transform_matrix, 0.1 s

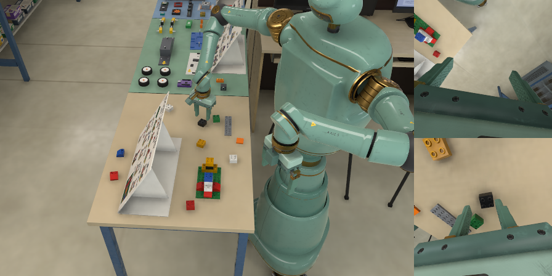R 315 -376 66, 0 -1 -100, 54 -84 1, 47. L 411 268 375, 0 0 -100, 0 100 0, 110. Base. Camera 922 790 1213, -34 -63 -70, -88 47 0
right matrix: 0.841 0.541 -0.001 0.315 0.541 -0.841 -0.007 -0.376 -0.004 0.005 -1.000 0.066; gripper: 0.047
left matrix: -1.000 -0.001 0.005 0.411 -0.001 1.000 0.002 0.268 -0.005 0.002 -1.000 0.375; gripper: 0.110
base: 0.000 0.000 0.000

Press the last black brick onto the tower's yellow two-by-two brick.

right matrix: 0.855 0.519 -0.007 0.310 0.519 -0.855 -0.014 -0.385 -0.013 0.008 -1.000 0.048
left matrix: -1.000 -0.001 0.004 0.411 -0.001 1.000 0.003 0.269 -0.004 0.003 -1.000 0.375
